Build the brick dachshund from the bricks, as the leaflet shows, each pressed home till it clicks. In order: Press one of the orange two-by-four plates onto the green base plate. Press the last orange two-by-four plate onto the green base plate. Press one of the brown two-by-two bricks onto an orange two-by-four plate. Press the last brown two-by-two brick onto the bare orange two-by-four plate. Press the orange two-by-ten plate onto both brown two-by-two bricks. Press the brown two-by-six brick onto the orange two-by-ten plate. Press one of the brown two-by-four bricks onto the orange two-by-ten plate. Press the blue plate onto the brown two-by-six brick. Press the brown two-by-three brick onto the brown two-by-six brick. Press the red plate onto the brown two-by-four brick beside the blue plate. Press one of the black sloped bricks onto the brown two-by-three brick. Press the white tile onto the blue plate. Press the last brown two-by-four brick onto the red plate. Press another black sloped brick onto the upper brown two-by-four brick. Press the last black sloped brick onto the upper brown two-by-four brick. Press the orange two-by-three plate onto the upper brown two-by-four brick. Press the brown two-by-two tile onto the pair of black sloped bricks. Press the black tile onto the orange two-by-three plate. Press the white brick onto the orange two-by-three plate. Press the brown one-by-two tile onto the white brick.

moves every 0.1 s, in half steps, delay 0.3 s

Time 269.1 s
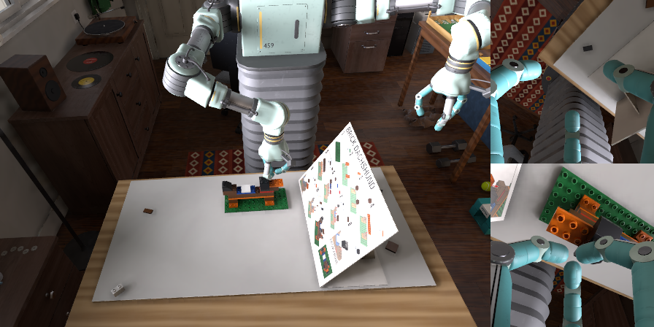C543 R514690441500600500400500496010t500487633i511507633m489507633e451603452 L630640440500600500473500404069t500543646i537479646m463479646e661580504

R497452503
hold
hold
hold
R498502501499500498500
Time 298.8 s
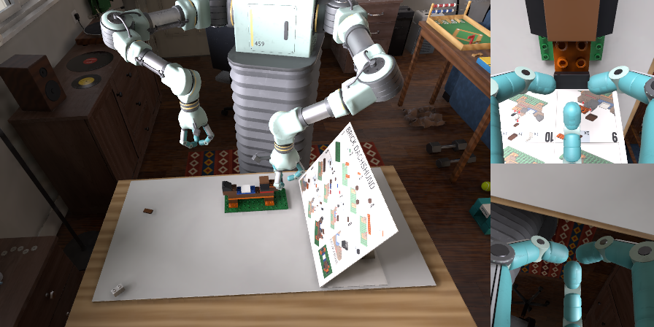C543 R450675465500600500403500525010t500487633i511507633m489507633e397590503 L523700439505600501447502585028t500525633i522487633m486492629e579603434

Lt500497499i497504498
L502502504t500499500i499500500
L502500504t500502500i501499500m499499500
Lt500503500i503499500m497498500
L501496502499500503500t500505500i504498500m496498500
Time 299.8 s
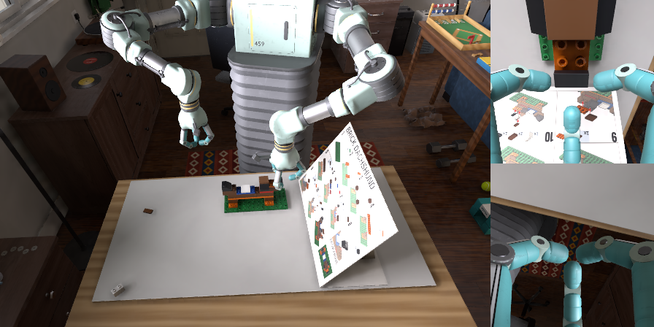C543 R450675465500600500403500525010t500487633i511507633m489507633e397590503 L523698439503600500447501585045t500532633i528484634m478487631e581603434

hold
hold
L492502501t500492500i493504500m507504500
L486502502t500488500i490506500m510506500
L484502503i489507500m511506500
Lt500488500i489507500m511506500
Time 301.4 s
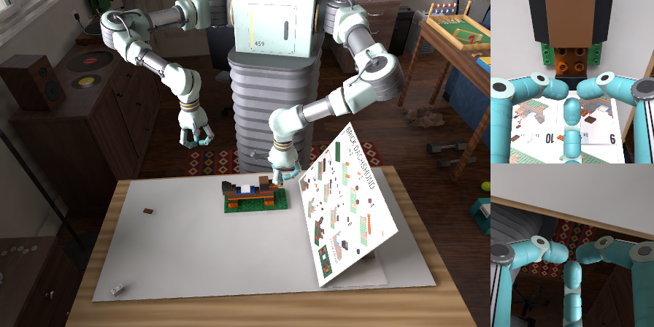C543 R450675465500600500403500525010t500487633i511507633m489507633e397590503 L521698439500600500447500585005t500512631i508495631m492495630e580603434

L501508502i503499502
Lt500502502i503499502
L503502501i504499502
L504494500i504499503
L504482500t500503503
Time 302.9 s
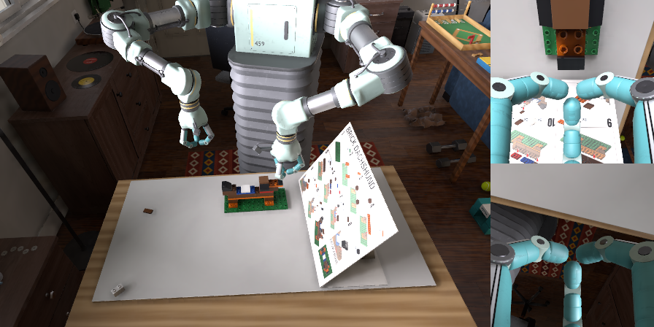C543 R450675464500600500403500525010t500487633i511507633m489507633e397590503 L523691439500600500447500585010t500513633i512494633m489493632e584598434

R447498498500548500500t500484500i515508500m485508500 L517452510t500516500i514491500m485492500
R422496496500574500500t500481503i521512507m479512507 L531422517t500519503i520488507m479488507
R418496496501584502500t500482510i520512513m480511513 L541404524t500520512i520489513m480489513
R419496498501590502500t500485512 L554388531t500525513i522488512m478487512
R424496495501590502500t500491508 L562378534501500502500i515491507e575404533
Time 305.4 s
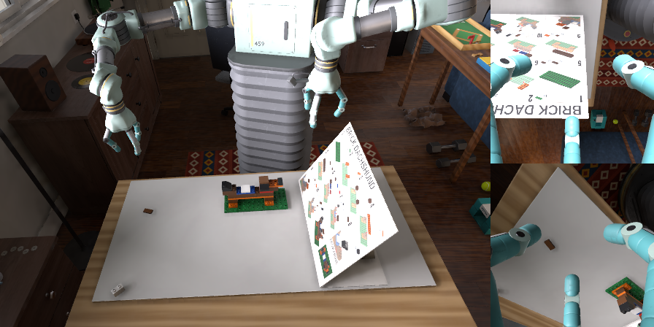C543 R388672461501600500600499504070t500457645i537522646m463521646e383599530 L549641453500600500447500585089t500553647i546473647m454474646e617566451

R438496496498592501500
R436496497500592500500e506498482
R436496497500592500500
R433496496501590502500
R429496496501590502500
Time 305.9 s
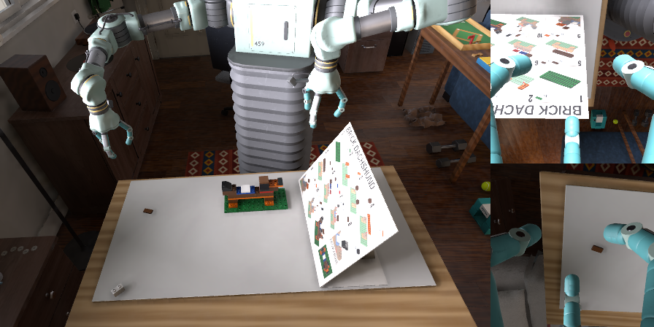C543 R375671460501600500582499442070t500457645i537522646m463521646e383600530 L549641453500600500447500585089t500553647i546473647m454474646e617566451

R427498496501590502500
R424500495498588501500
R425504497498582501500
R436510499498566501500
R454514500501548502500
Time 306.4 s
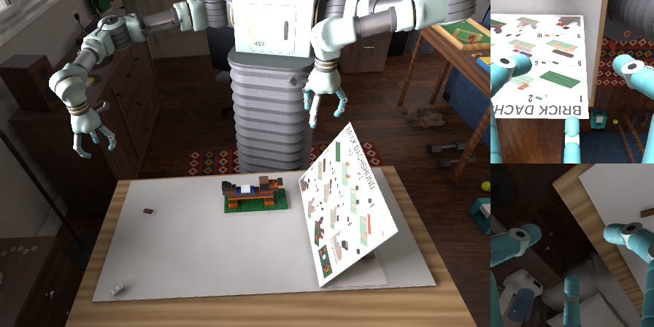C543 R360670459501600500529500404070t500457645i537522646m463521646e385601525 L549641452500600500447500585089t500553647i546473647m454474646e617566451

R476514499501528502500
hold
hold
hold
hold
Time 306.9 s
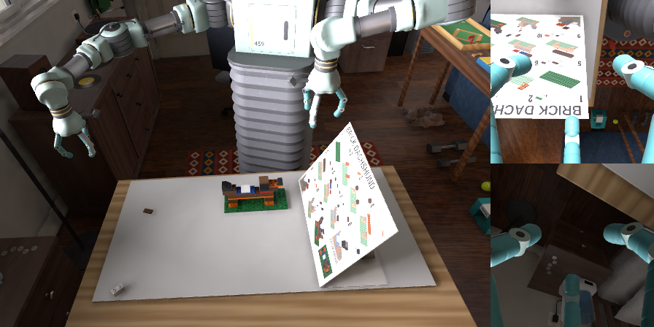C543 R350672459501600500496500400070t500457645i537522646m463521646e388604518 L549641452500600500447500585089t500553647i546473647m454474646e617566451

hold
hold
R508498503
hold
R508498503
hold
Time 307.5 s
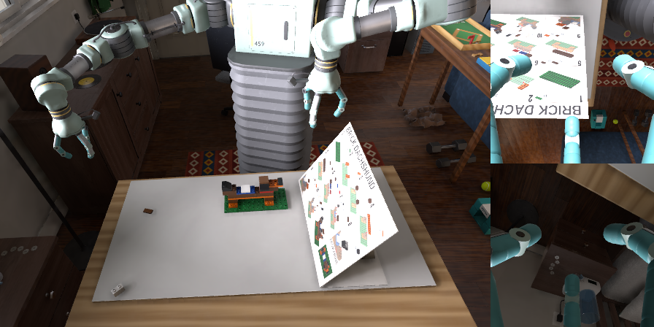C543 R350673458500600500495500400070t500457645i537522646m463521646e388604518 L549641452500600500447500585089t500553647i546473647m454474646e617566451

hold
B500499502
B500494508
B499486519
B499477532
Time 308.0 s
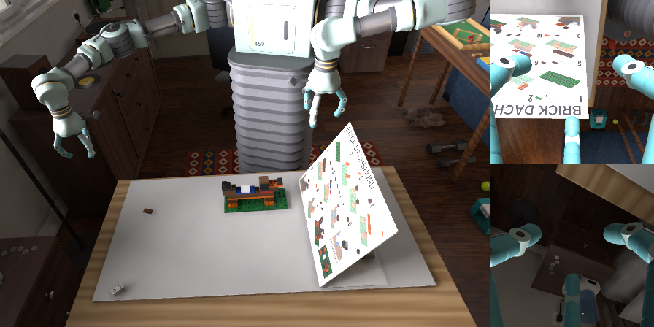C543 R351672458500600500496500400070t500457645i537522646m463521646e388604518 L549641453500600500447500585089t500553647i546473647m454474646e617566451

B499469544
B499461554
B499454563
B500449572
B501444578
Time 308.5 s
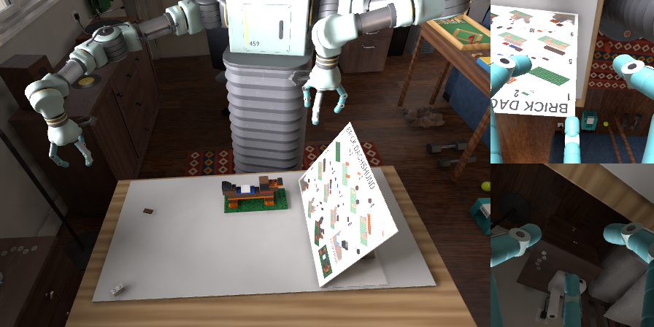C543 R352672440500600500509500400070t500457645i537522646m463521646e381604506 L549641461499600500436499577089t500553647i546473647m454474646e617566466

B501441583
B501439585
B501439586
B501440585
B500442582
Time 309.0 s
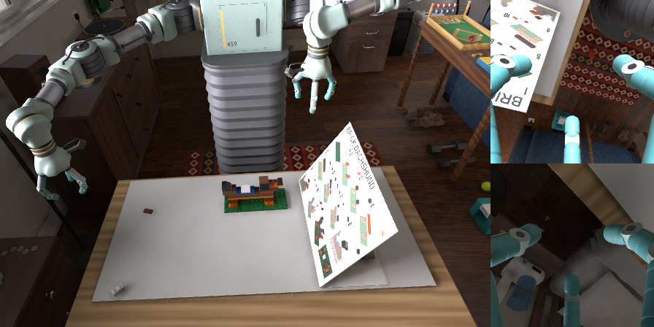C543 R360672406500600500534500406070t500457645i537522646m463521646e372604476 L545641476499600500419500558089t500553647i546473647m454474646e609566500

B500445577
B500450571
B500455563
B500462554
B499469543
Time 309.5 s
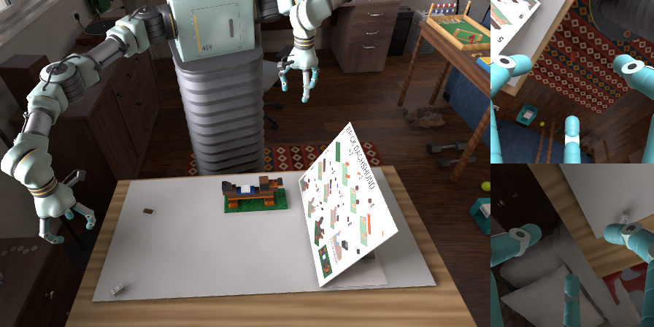C543 R378672373500600500558500419070t500457645i537522646m463521646e371604443 L537641491500600500406500534089t500553647i546473647m454474646e593566532

B499478532
B499487519
hold
hold
hold
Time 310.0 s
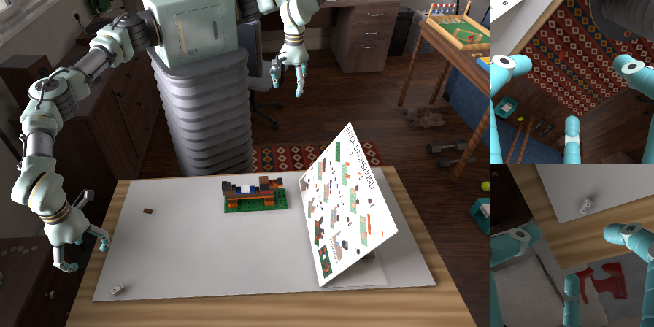C543 R391673359500600500569500428070t500457645i537522646m463521646e374603427 L532641497500600500402500520089t500553647i546473647m454474646e581566547

hold
hold
hold
hold
hold
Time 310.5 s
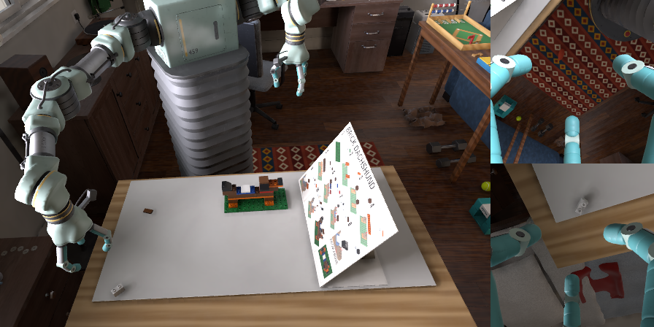C543 R391672359500600500569500428070t500457645i537522646m463521646e374604427 L533641498499600500402500520089t500553647i546473647m454474646e581566546

hold
hold
L502504504
R500508504e510508498 L499510503e499506498
R500522504e510522498 L499524503e499520498
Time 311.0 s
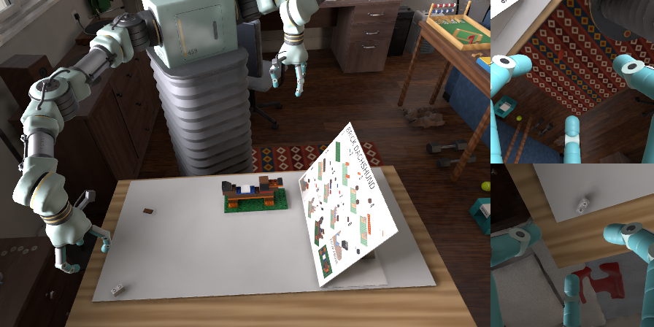C543 R391672359500600500569500428070t500457645i537522646m463521646e374604427 L532641498500600500402500520089t500553647i546473647m454474646e581566546

R500542504e510538498 L499542503e499536498
R502556504e512552497 L501558502e499552498
R502568504e514562496 L501570502e500562496
R502564504e512562497 L502566504e501560497
R500556504e510554498 L500558504e499552498
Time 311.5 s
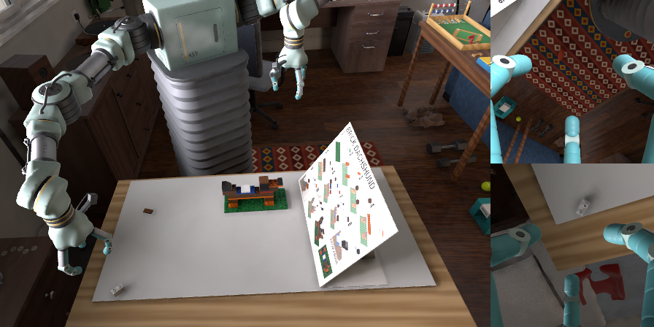C543 R391678359500600500569500428070t500457645i537522646m463521646e374609427 L532647498500600500402500520089t500553647i546473647m454474646e581571546

R500548504e507548497 L500550504e498548501
R498552505e509552496 L499554503e499550498
R500552504e509552496 L499554503e499552498
R500554504e510554498 L501556502e499552498
R502552504e510550498 L501552502e497550499
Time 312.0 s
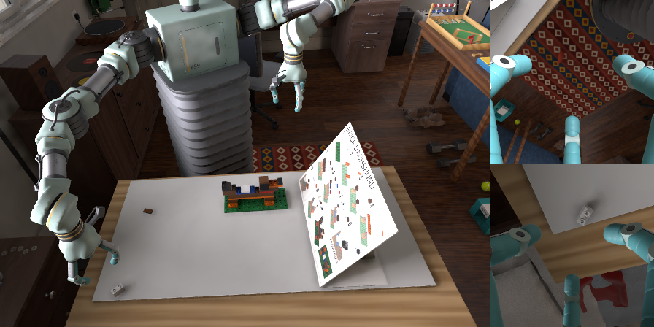C543 R391692359500600500569500428070t500457645i537522646m463521646e374621427 L532660498500600500402500520089t500553647i546473647m454474646e581583545

R502554504e510554498 L502554504e498552501
R500554504e509554496 L500556504e498552501
R500552504e509554496 L500554504e498552501
R500542504e507548497 L499546503e496546502
R502528504e507534497 L501532502e496532502
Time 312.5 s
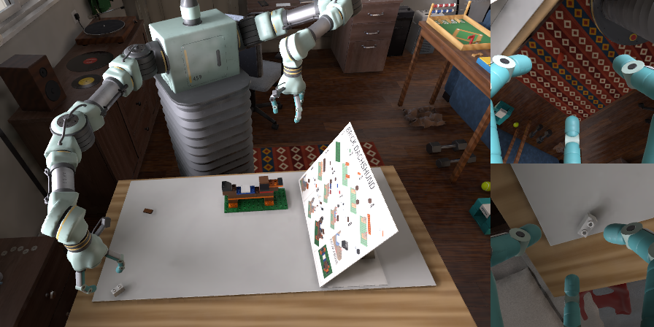C543 R391702359500600500569500428070t500457645i537522646m463521646e374632427 L533670498500600500402500520089t500553647i546473647m454474646e581594546

L501516502e498516501
hold
R500502504
hold
hold
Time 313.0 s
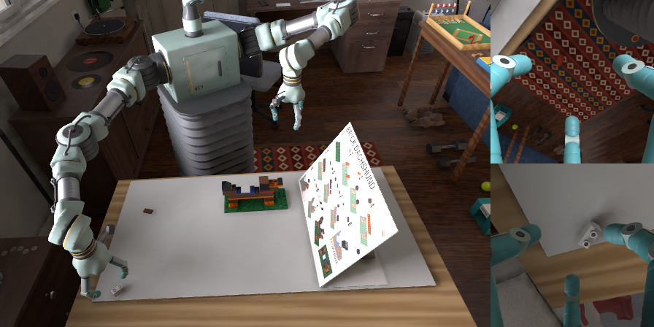C543 R391707359500600500569500428070t500457645i537522646m463521646e374639427 L532676497500600500402500520089t500553647i546473647m454474646e581601546

hold
R512518503
R521532504
R522544506
R512542503
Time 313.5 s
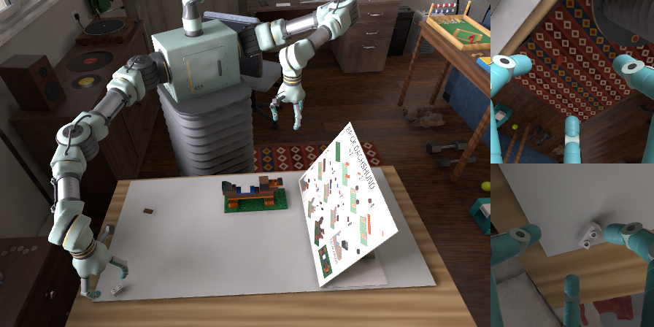C543 R392709359500600500569500428070t500457645i537522646m463521646e374639427 L532676498500600500402500520089t500553647i546473647m454474646e581601546

R504534505
R500526504
R500522504
R500518504
hold
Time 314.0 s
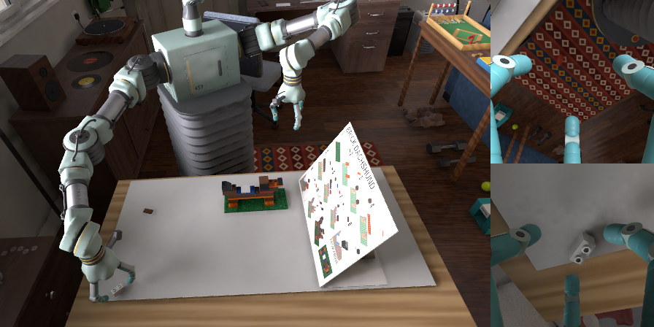C543 R394716359500600500569500428070t500457645i537522646m463521646e377643426 L533676498500600500402500520089t500553647i546473647m454474646e581601546

hold
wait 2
Ri494496502m506496502
Ri494496503m506497503
Ri494496502m506497502
Ri494496502m506497502
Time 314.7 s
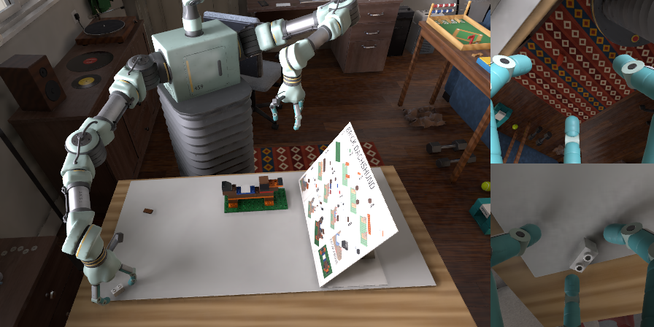C543 R394718359500600500569500428070t500457645i537522646m463521646e378645426 L533676498500600500402500520089t500553647i546473647m454474646e581601546

Ri493496502m507496502
Ri492496501m508496501
Ri491495499m509495499
Ri490494498m511494498
Ri490494498m510494498
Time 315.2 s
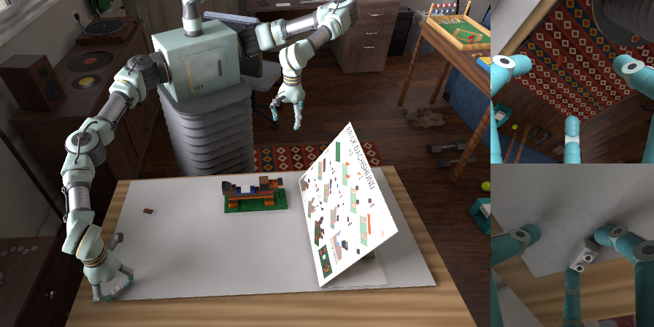C543 R394718359500600500569500428053t500457645i526515650m474515650e378645426 L532676498500600500402500520089t500553647i546473647m454474646e581601546

Ri490495498m510495498
Rm512496497
Ri490498498m513497497
Rm512498497
hold
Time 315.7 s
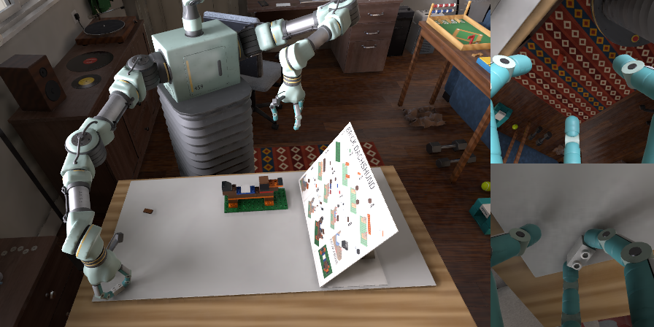C543 R394718359500600500569500428044t500457645i522509650m479509650e378645426 L533676498500600500402500520089t500553647i546473647m454474646e581601546

R502488506
R508466508500498500500
R526446521500494500500
R555438544500490500500
R587444567500486500500
R611454583500482500500
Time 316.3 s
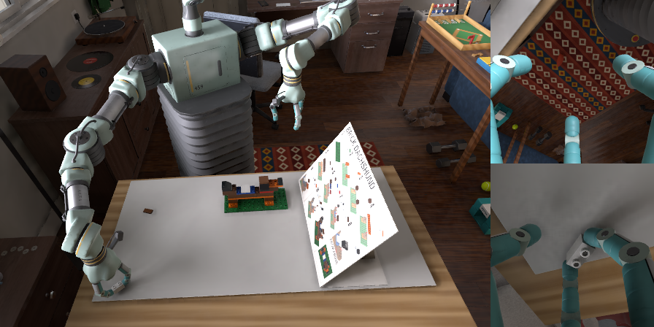C543 R396712360500600500570500429044t500457645i523509650m480509650e376642427 L532676498500600500402500520089t500553647i546473647m454474646e581601546

R623464591500478500500
R627468594500474500500
R628470596500472500500
R628470596500472500500
R625472595502470499500
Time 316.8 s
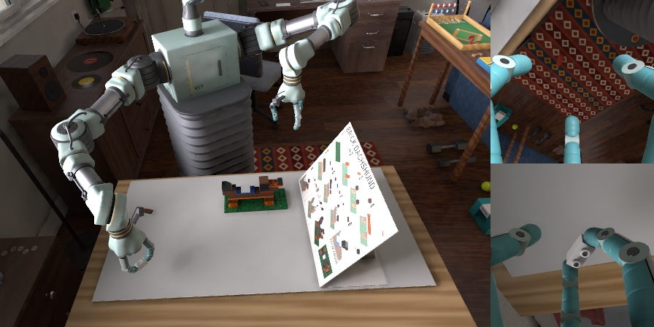C543 R417704375500600500579500438044t500457645i523509650m480509650e371636428 L533676498500600500402500520089t500553647i546473647m454474646e581601546

R627470594502470499500
R627470594502468499500 L499502503
R627470594500468500500
R627472594500468500500
R627470594500468500500
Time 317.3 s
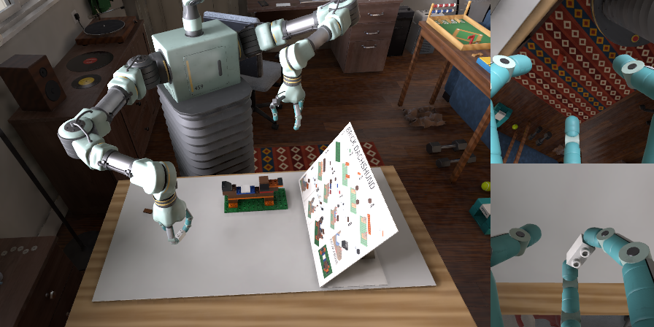C543 R444697393500600500590500456044t500457645i523509650m480509650e381634425 L533676498500600500402500520089t500553647i546473647m454474646e581601546

R627470594502470499500
R624470593502470499500e615478499
R624472593502472499500e620476506
R624472593499472498500e623472513
R624472593499474498500e626476520
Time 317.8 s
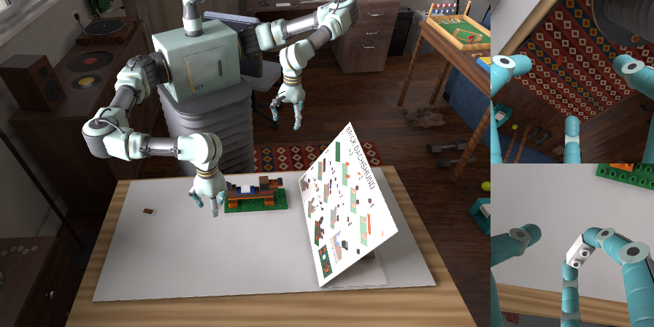C543 R474690414499600500598501480044t500457645i523509650m480509650e401630422 L533676498500600500402500520089t500553647i546473647m454474646e581601546

R624472593499474498500
R617474587500478500500
R609482582500482500500
R586500565500486500500
R558524545
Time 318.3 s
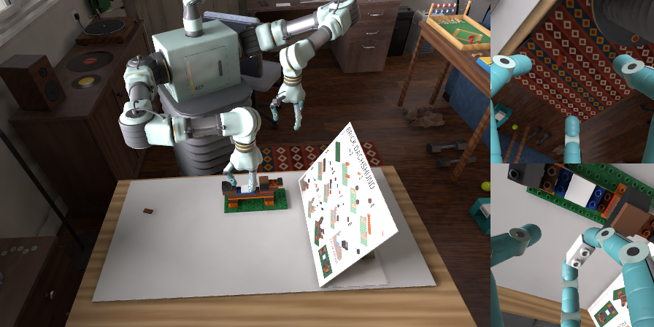C543 R498685430500600500600500497044t500457645i523509650m480509650e427626426 L533676498499600500402500520089t500553647i546473647m454474646e581601546

R530542524501494497500
R509548511
R500538504
hold
hold
